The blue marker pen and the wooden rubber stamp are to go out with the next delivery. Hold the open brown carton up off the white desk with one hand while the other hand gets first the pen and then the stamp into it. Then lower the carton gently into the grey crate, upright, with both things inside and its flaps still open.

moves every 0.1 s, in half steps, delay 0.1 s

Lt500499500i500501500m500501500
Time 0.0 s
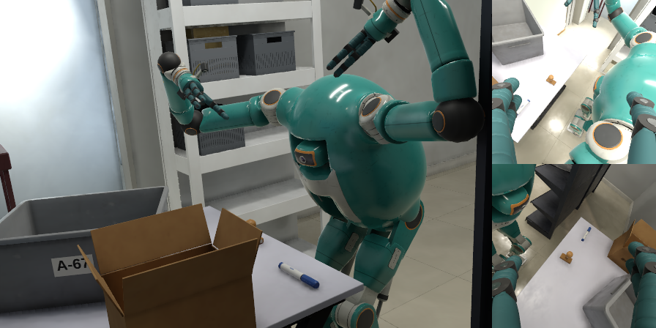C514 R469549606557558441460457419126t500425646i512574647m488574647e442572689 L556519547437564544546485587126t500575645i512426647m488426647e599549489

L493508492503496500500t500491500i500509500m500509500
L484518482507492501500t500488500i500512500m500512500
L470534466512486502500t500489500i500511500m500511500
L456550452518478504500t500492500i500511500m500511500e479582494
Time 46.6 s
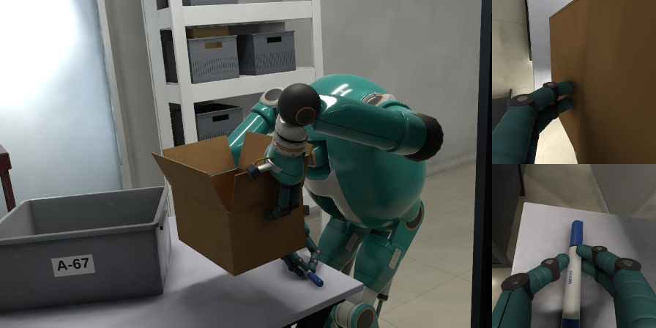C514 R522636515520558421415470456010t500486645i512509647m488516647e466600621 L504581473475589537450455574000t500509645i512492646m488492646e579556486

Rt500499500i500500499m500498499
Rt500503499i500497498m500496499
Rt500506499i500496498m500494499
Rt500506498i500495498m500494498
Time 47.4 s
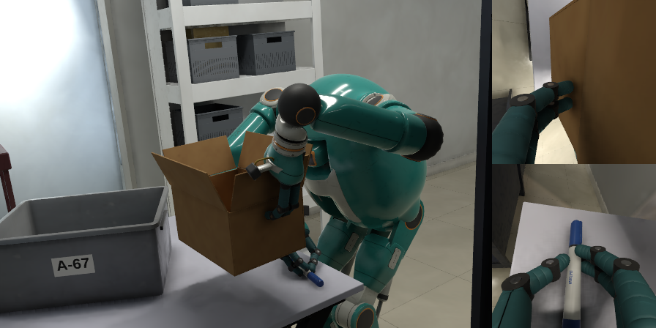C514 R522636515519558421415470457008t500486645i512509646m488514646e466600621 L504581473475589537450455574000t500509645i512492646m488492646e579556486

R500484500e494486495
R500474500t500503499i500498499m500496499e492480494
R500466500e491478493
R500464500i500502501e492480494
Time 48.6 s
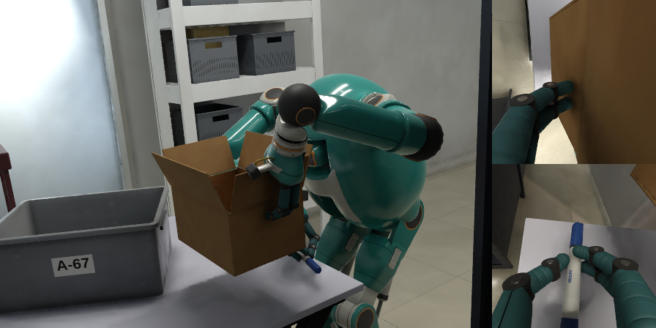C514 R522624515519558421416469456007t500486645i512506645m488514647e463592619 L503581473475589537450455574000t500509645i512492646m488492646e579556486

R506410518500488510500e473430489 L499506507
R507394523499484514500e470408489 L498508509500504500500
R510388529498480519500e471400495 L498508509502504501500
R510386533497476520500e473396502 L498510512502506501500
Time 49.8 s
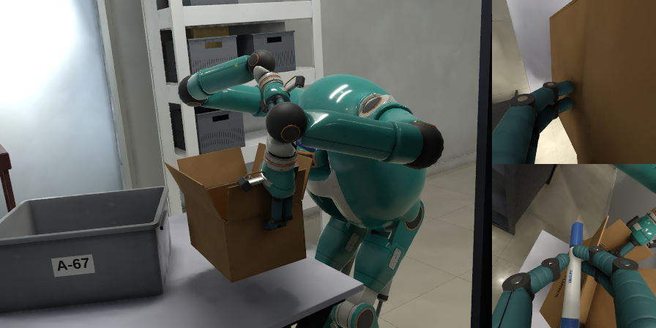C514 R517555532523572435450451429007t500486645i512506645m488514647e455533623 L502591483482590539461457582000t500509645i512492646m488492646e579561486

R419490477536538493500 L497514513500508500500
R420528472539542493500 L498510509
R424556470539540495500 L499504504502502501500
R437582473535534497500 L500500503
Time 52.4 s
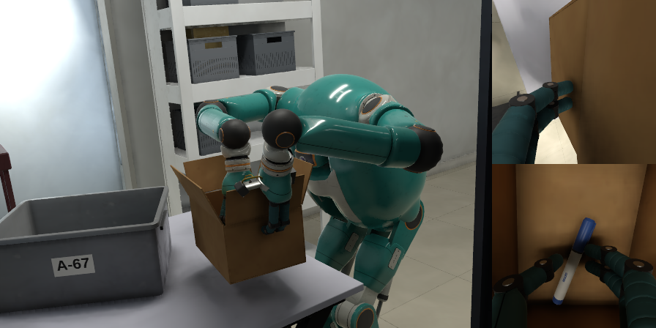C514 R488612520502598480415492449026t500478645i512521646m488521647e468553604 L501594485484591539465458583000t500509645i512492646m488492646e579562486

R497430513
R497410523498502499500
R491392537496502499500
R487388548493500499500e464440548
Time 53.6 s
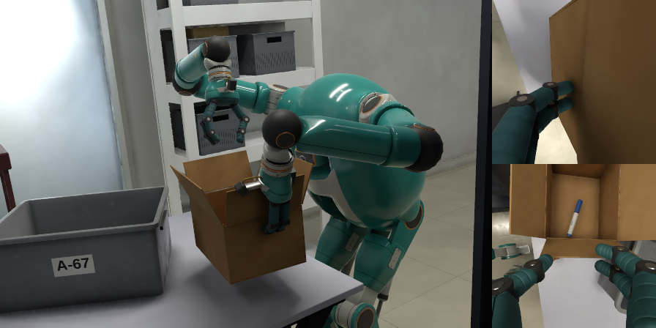C514 R481562557506591458412486456053t500465645i512535646m488534647e444533648 L502594485484591539463458583000t500509645i512492646m488492646e579562486

R511600573485512483500e469562603 L505498504502496497500
R517612559488514483500e480562589 L505498504502496497500e498502499
R518618548490514484500 L506498502504496498500e501496498
R516618538491512483500 Le503498500
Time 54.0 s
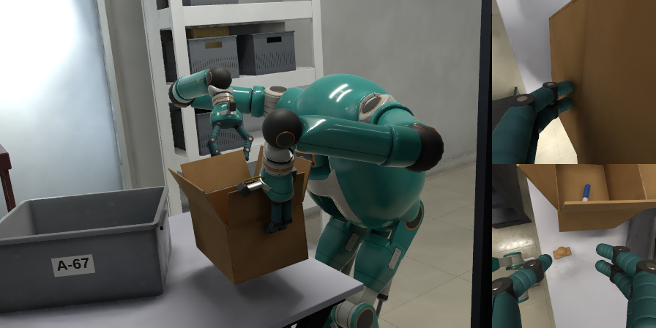C514 R483584572512584447406492466054t500464645i512535646m488535647e439548668 L503593486485590540460457581000t500509645i512492646m488492646e579561486

R514614527494510485500 L502500501501498498500
R512604514495508491500 L500500503501498498500
R510582503497504495500
R507554498
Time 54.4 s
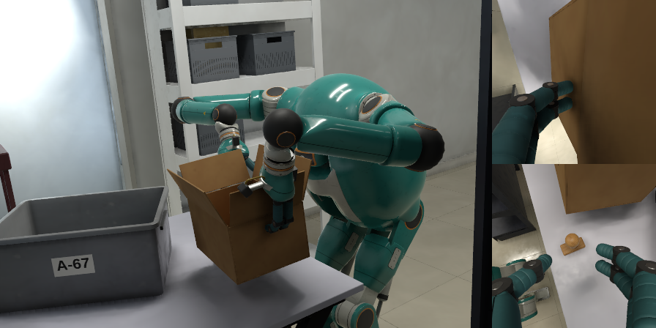C514 R487608577516580442404500473054t500464645i512535646m488535647e439563675 L503594487486590541458457580000t500509645i512492646m488492646e579562486

R501526496
hold
R500500500
hold
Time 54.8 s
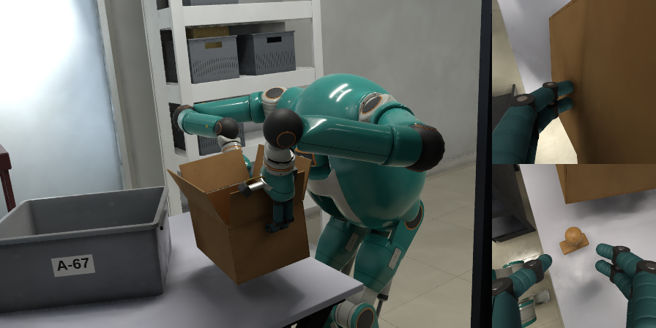C514 R487613576516580442404500473054t500464645i512535646m488535647e439565674 L503593487486590541458457580000t500509645i512492646m488492646e579562486

R501502498
R503514490
R506526479
R509534469
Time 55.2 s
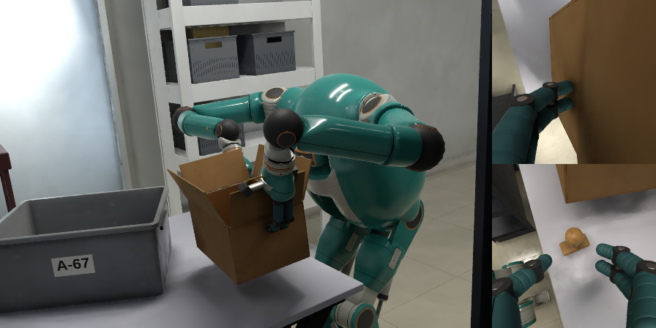C514 R488616574516580442404500473054t500464645i512535646m488535647e439568671 L503593487486590541458457580000t500509645i512492646m488492646e579562486

R511540463t500504500i500496500m500496500
R512536466t500503500i500498500m500498500e504526460
R510526472t500507499i500495499m500495499
R507518478t500501500i500499500m500499500
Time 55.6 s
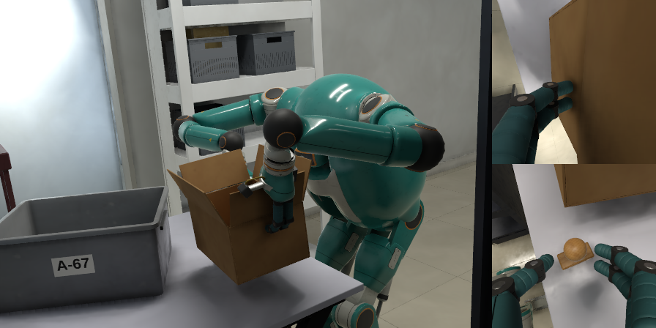C514 R490623567516580442404500473048t500468645i512532646m488532647e440574663 L503594487486590541458457580000t500509645i512492646m488492646e579562486

R505512484t500505499i500496500m500495499
R503506492t500500501i500499500m500499500
R500502497t500504500i500498500m500497500
Rt500499500i500500501m500501500
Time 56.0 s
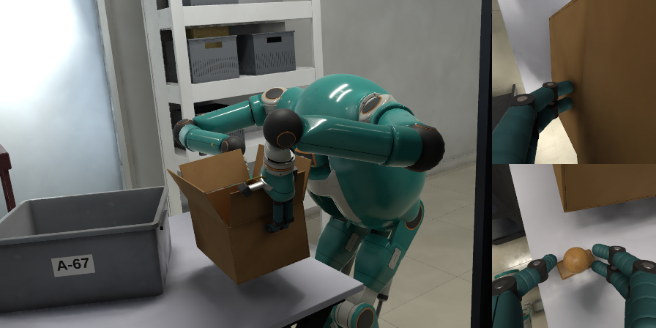C514 R491625564516580442404500474041t500471645i512530646m488529646e440576660 L503593487486590541458457580000t500509645i512492646m488492646e579562486

Rt500504500i500497500m500497500
Rt500505500i500495500m500496500
Rt500504500i500495500
Rt500505500i500495500m500496500
Rt500504500i500495500m500496500
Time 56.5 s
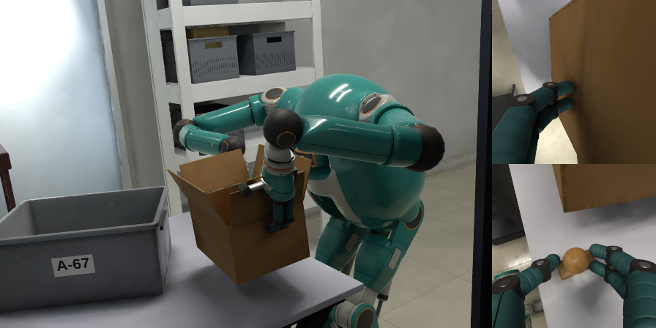C514 R491625564516580442404500473033t500475645i512525647m488525646e440576660 L503593487486590541458457580000t500509645i512492646m488492646e579562486

Rt500504500i500495500m500496500
Rt500504500i500495500m500496500
Rt500504500i500495500m500496500
Rt500499500i500501500m500496500
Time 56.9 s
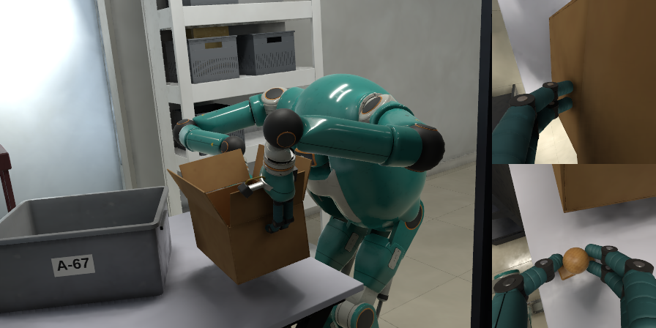C514 R491625564516580442404500473025t500479645i512521647m488522646e440576660 L503594487486590541458457580000t500509645i512492646m488492646e579562486

Rt500501500i500499500m500501500
Rt500505498i500496498m500498499
Rt500510497i500493498m500496499
hold
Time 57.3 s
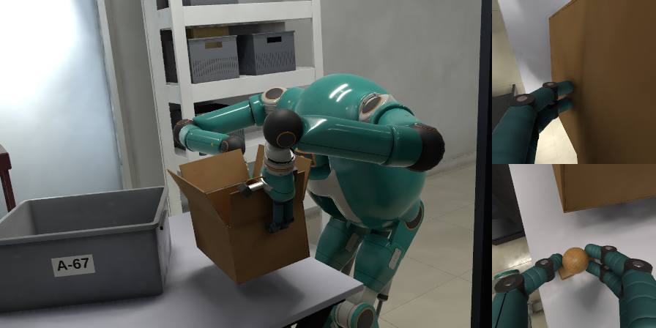C514 R491625564516580442404500473024t500480645i512520647m488521646e440576660 L503594487486590541458457580000t500509645i512492646m488492646e579562486

R500496500t500507498m500495499
R500488500i500493498m500494498
R500480500
R500474500
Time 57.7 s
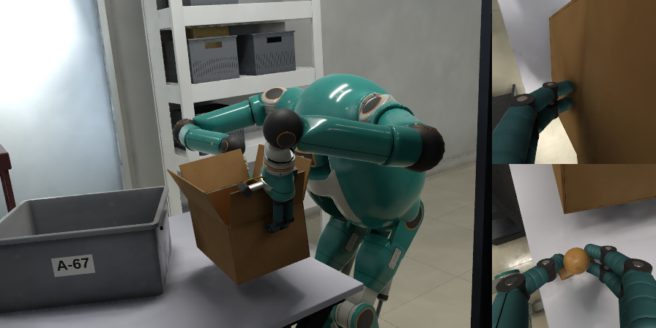C514 R491624564516580442404500473022t500481645i512520647m488520646e440575660 L503594487486590541458457580000t500509645i512492646m488492646e579562486

R500466500
R500464500
R500478500501500498500
hold
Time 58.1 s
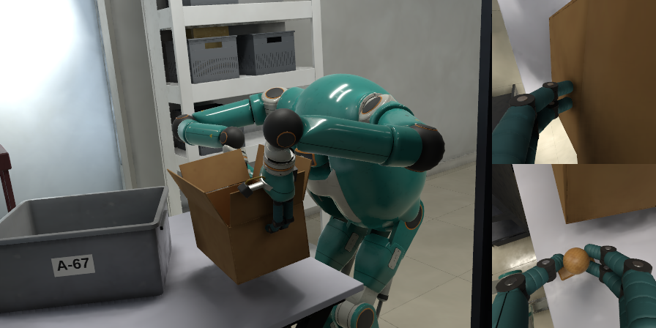C514 R491616564516580442404500474022t500481645i512520647m488520646e439570660 L503593487486590541458457580000t500509645i512492646m488492646e579562486

hold
hold
R500482503
R500458503
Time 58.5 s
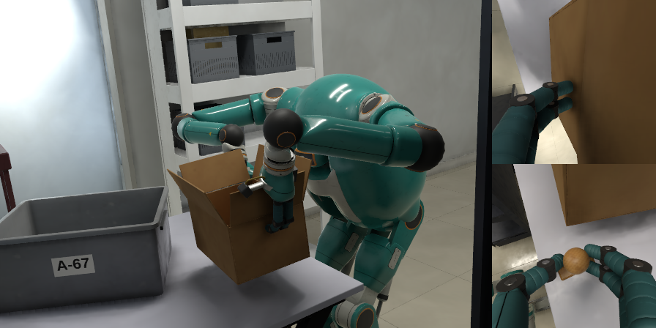C514 R491616564516580442404501474022t500481645i512520647m488520646e439570660 L503594487486590541458457580000t500509645i512492646m488492646e579562486

R496430505500502500500e495448503 L500498503
R493408509502504501500e495432506 L501496506502502501500
R490392515503506500500e497424513 L501494508502504501500
R488384518504506498500 L500496513502504501500
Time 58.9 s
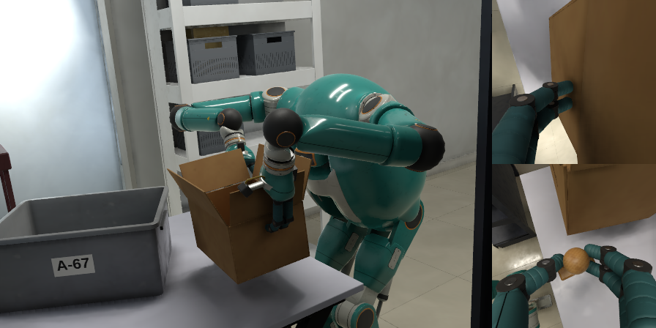C514 R490599566515581443403500475022t500481645i512520647m488520646e438556661 L503593487486590541459457580000t500509645i512492646m488492646e579561486

R485382522504506498500 L499494514500504503500
R486380524504508498500 L500494513500506503500
R486380524504508498500 L500494516500506503500
R487382520504510498500 L499492520502506501500
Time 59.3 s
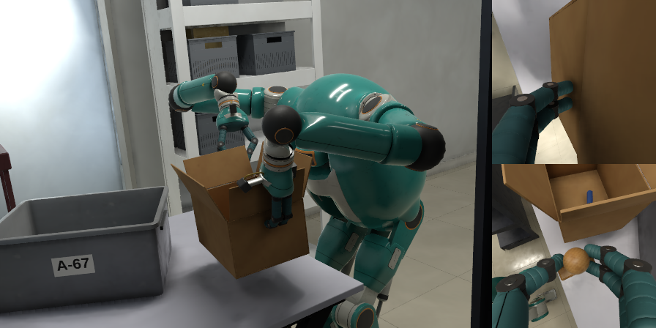C514 R487572571513582444402502481022t500481645i512520647m488520646e440541665 L503592490487590541462457582000t500509645i512492646m488492646e580561486

R493380509504514498500e519430492 L500490523500508500500
R500384497505518497500e524426476 L499488527500510503500
R511406476507522495500 L499488527500510503500
R522436453506526492500 L501490524500508503500
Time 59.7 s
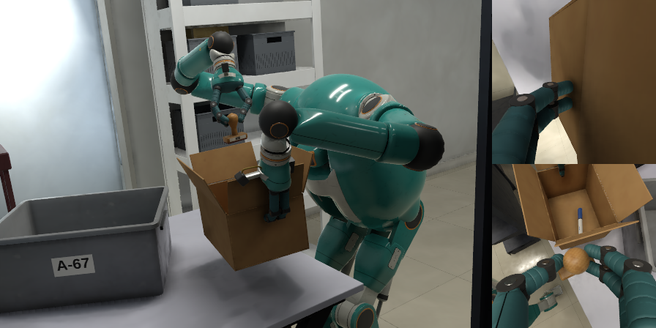C514 R485547572508584446400505493022t500481645i512520647m488520646e445526660 L503590496488590541468457585000t500509645i512492646m488492646e579561486

R533478426505532491500 L499492520500508503500
R540514407503534492500 L500494516502506501500
R537546402501530493500 L500496510502504501500
R530570407498524493500t500508497i500492498m500494498
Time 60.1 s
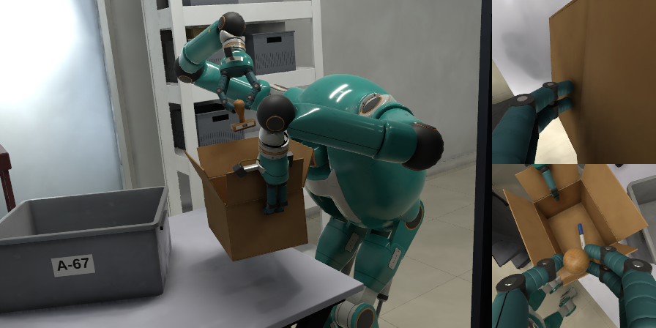C514 R493544555501586448402511516022t500481645i512520647m488520646e452520640 L503589500490590541473457586000t500509645i512492646m488492646e579561486

R520586417498518496500t500509497m500493498e520522429 L499498502
R515594423497514498500t500510497i500491498
R512600427496512499500
R509604433496510499500
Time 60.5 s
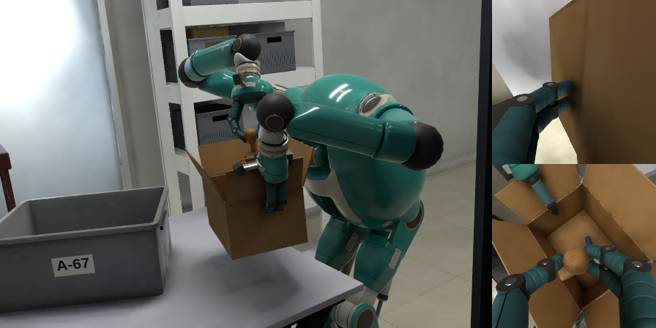C514 R497563537497585448406514530021t500481645i512520647m488520646e456527625 L503588500489590541474457587000t500509645i512492646m488492646e579561486

R507604439496508499500i500491497
R505602448497506500500e514550457
R504588462497504500500e510540467
R501572473
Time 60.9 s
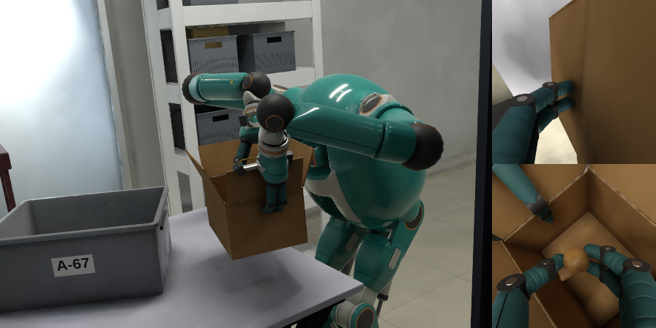C514 R499585524493584447408515535021t500481645i512520647m488520646e459538615 L503588500489590541474457587000t500509645i512492646m488492646e579561486

R499556482
R498540486500502500500
R501532493
R499524494t500507497i500493498m500494498
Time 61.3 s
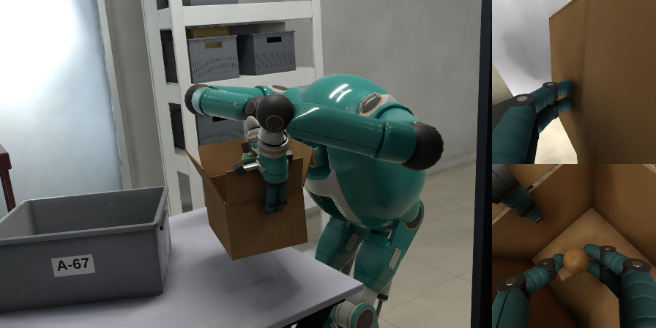C514 R499597520493584447408515536021t500481645i512520647m488520646e460544612 L503588500490590541474457587000t500509645i512492646m488492646e579561486

R500512497t500502499i500498499m500498499
Rt500499500i500501500m500501500
Rt500498500i500502500m500502500
R500500500t500497500i500503500m500503500 Li500512495
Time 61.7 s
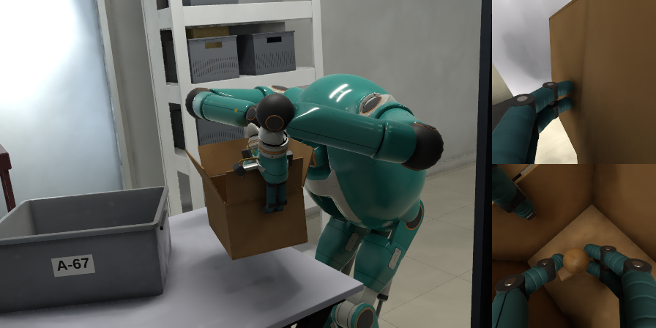C514 R499599520493584446408515536024t500480645i512521647m488521646e460546612 L503588500490590541474457587000t500509645i512492646m488492646e579561486

Rt500496500i500504500m500504500
Rt500491500i500507500m500509500
Rt500493500m500506500
hold
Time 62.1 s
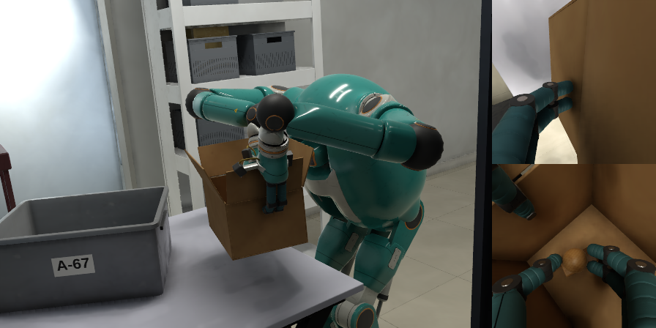C514 R499599520493584446408515536033t500475645i512525647m488525646e460546612 L503588500490590541474457587000t500509645i512491646m488492646e579561486

hold
hold
hold
R501482506
R501462511
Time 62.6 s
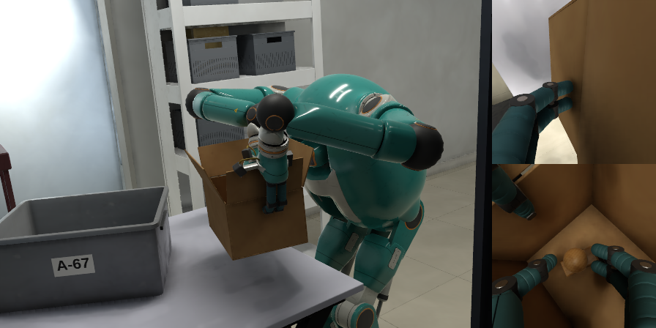C514 R499598520493584446408515536042t500470645i512529647m488529646e460545612 L503589500490590541474457587000t500509645i512491646m488492646e579561486

R505438519e496462515
R508418529499498502500e495446522 Le500502500
R513402538e495440529
R515396545499498502500e497438533
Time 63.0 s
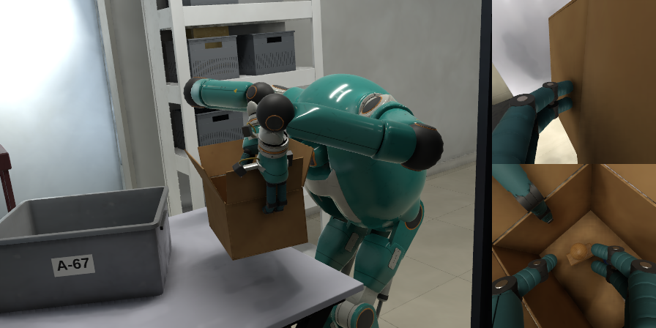C514 R500581526493584446408515535042t500470645i512529647m488529646e459534617 L503588500490590541474457587000t500509645i512491646m488492646e579561486

R517394552499498502500e497442536
R519396556499496502500e500442538 L500498500
R524396557498496503500 L499488502
R524400560498496503500 L496482505502496501500
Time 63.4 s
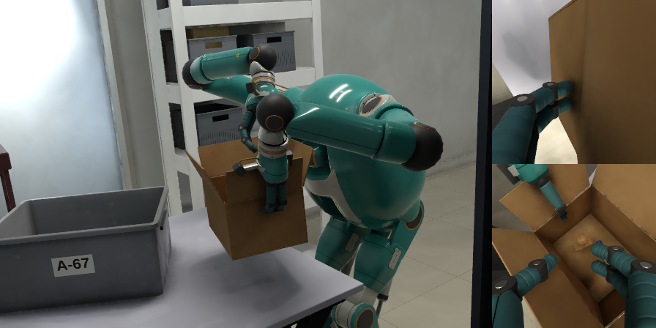C514 R505557538493582444407514533042t500470645i512529647m488529646e459521625 L503588501490590541474457587000t500509645i512491646m488492646e578561486

R524402560499496502500 L491466508502492501500
R522406559499496502500 L486450512502490501500
R519418553496498502500 L482432516500488503500
R514432547496498502500e510462533 L479418519500484503500e482456504
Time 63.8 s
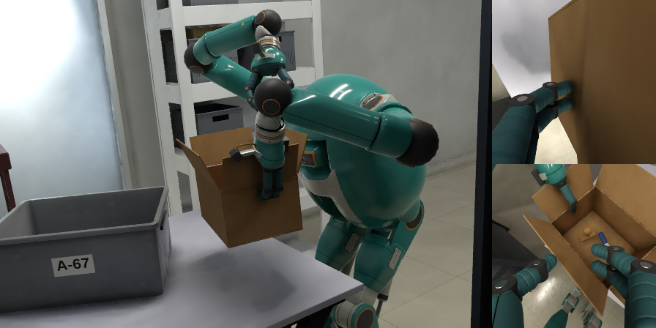C514 R510537551493581441406513530042t500470645i512529647m488529646e461511633 L500577503486590540468457584000t500509645i512491646m488492646e575557487

R510446539e508470529 L473414524500480503500e478446505
R505458529500498500500e505480522 L466416530502478504500e471456508
R499474520 L457434538502474504500
R496484515499500502500 L448454543502468504500
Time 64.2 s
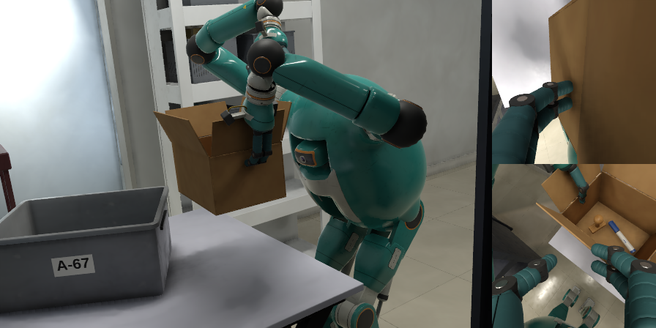C514 R511527558493580441405513529042t500470645i512529647m488529646e462506639 L492560510477590537455456578000t500509645i512491646m488492646e569548488

R496492512 L439480548502464504500
R495494509498500499500 L431500552501462506500
R496494505 L422506548499460504500
R498496503 L416504545500458503500
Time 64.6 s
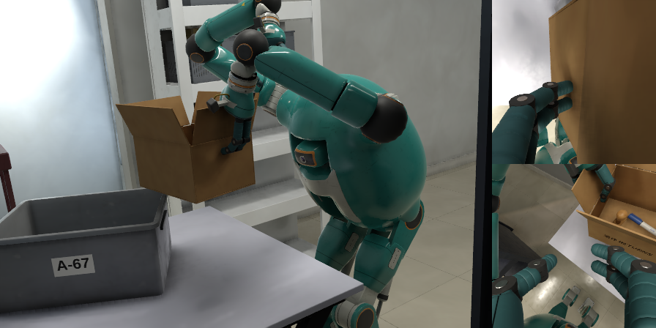C514 R510526560493580440405513528042t500470645i512529647m488529646e461506641 L477558520465589529435455562000t500509645i512491646m488492646e559546491

L412498543502460504500
R500500503 L411496539502460504500
L410494536500460503500
L409492535500462503500
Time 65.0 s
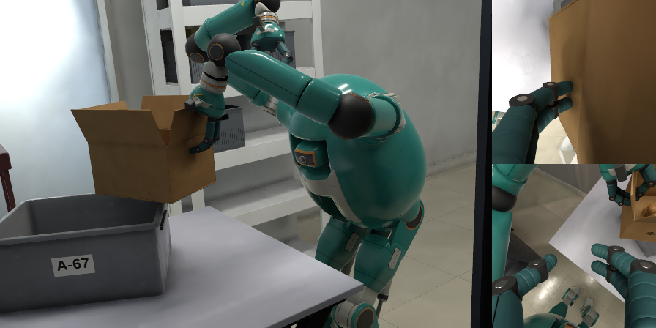C514 R510526561493580440405513528042t500470645i512529647m488529646e461506641 L459558528458589519422454542000t500509645i512491646m488492646e547544496

L407490534500462503500
L408490532500462503500
L408490532499462504500
L410492530499464504500
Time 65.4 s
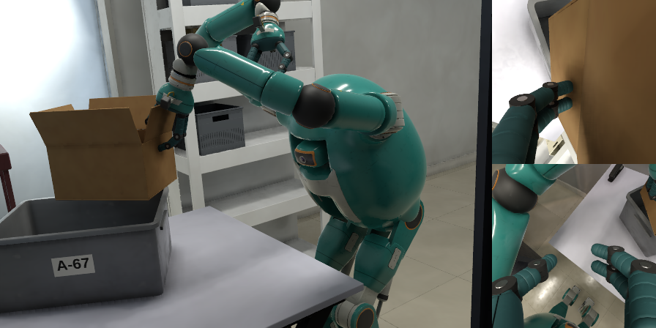C514 R510526561493580440405513528042t500470645i512529647m488529646e461506641 L436556536454589504413454515000t500509645i512491646m488492646e526538512

L419496528499468504500
L431502522500472503500
L449508516500480503500
L467512510499486502500
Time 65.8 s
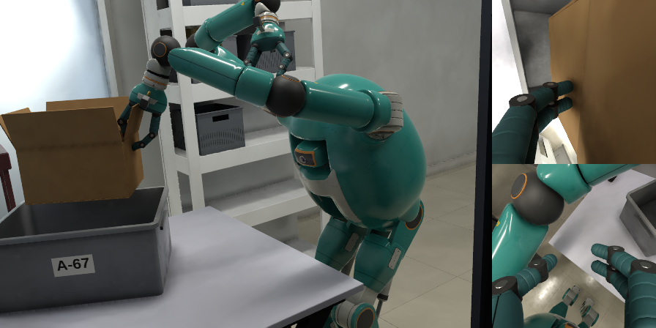C514 R510526561493580440405513528042t500470645i512529647m488529646e461506641 L421556541453588495412453497000t500509645i512491646m488492646e515535528

L485508503
hold
L501498498499500504500
hold
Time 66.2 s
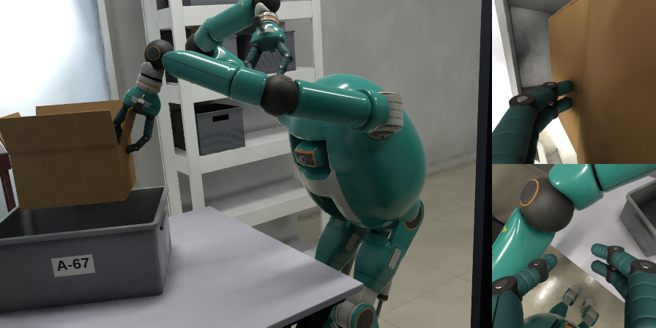C514 R510526561493580440405513528042t500470645i512529647m488529646e461506641 L419557541453588493412452494000t500509645i512491646m488492646e514535530

hold
L499514502500498503500
L496534505500496503500
L492556504502496501500
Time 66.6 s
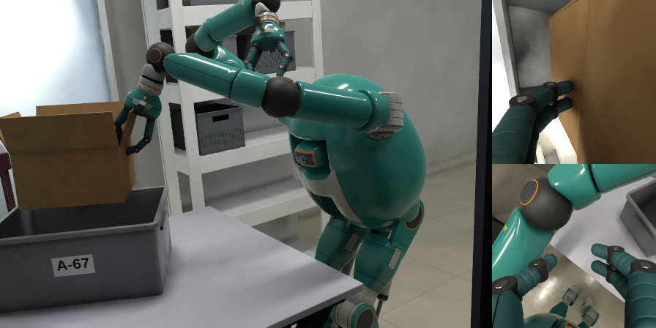C514 R510526561493580440405513528042t500470645i512529647m488529646e461506641 L419561542452587492413452493000t500509645i512491646m488492646e514537529

L488572503502496501500
L486588502
L483596499
L481598498500500500500
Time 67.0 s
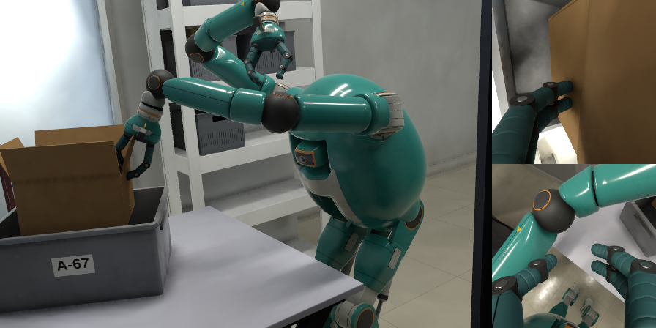C514 R510526561493580440405513528042t500470645i512529647m488529646e461506641 L415580542452588492413452491000t500509645i512491646m488492646e513547527

L484596498501500498500
L486582499
L488568498
L492554501
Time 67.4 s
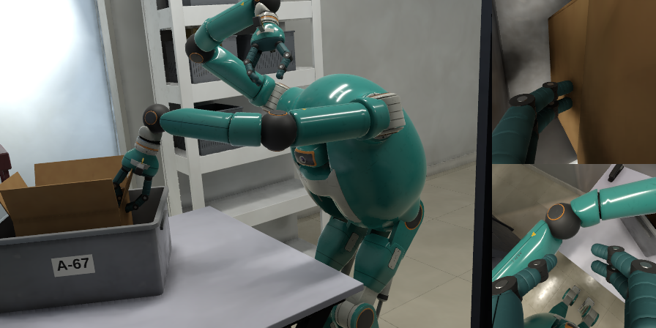C514 R510526561493580440405513528042t500470645i512529647m488529646e461506641 L412599541454588493412453491000t500509645i512491646m488492646e511557529

L494544498500500500500
L494534498
L496528499
L497520500
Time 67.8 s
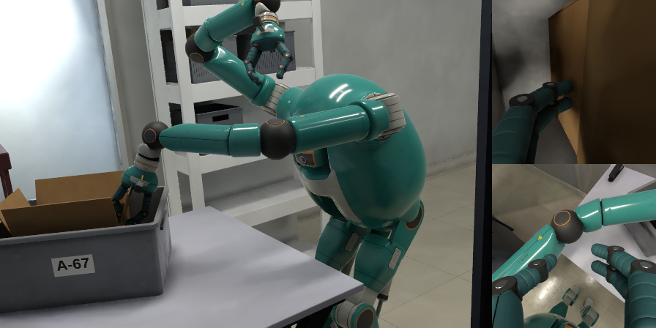C514 R510526561493580440405513528042t500470645i512529647m488529646e461506641 L410607541454589493412454491000t500509645i512491646m488492646e510561530

L497518500
L497514500
L497510500500500500500t500487493i500510496m500511495
L500506500t500495498i500503499m500504499
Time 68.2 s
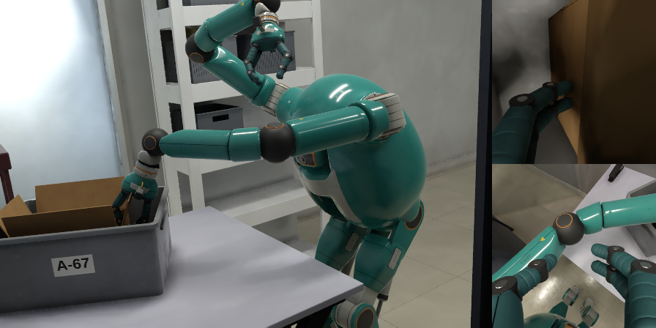C514 R510525561493580440405513528042t500470645i512529647m488529646e461506641 L410610541455589493412454491000t500509645i512491646m488492646e510563531

Lt500501500i500499500m500499500
Lt500502500i500498500m500497500
Lt500503500i500496500m500496500
Lt500503499i500495500m500495500
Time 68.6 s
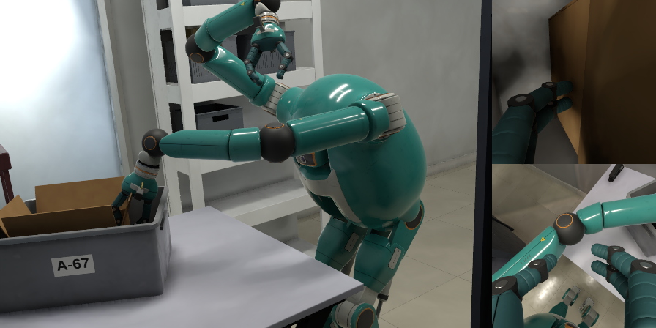C514 R510526561493580440405513528042t500470645i512529647m488529646e461506641 L410610541454589493412454491004t500511645i512490646m488490646e510563531

Lt500507500i500492500m500493500
Li500494500
hold
hold
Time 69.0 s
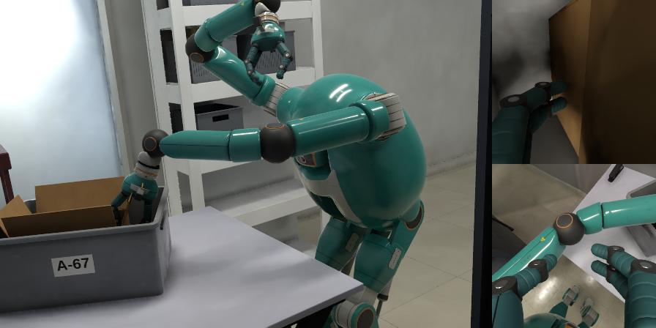C514 R510526561493580440405513528042t500470645i512529647m488529646e461506641 L410611541454589493412454491019t500519645i512482646m488483646e510563531

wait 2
L504486501
L512468502
L520446503
L530430504
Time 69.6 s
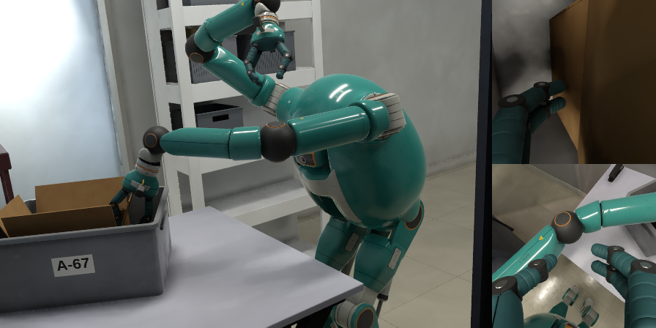C514 R510526561493580440405513528042t500470645i512529647m488529646e461506641 L412606541454589493412454491019t500519645i512482646m488483646e512560528

L536414506
L539404505
L539400505
L538402504500500500500
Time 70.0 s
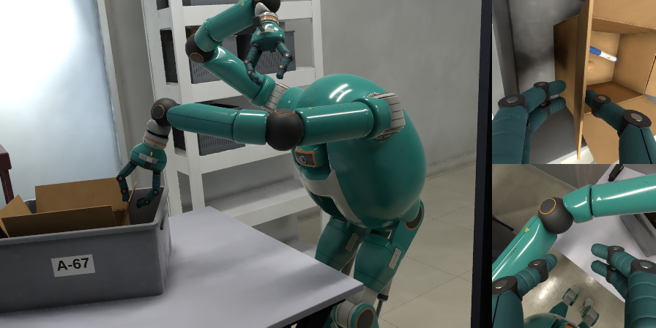C514 R510526561493580440405514528042t500470645i512529647m488529646e461506641 L420587543454589493412454491019t500519645i512482646m488483646e516550521

L526408506500500503500
L515418504499500504500
L503436502498500506500
L497458500498500506500
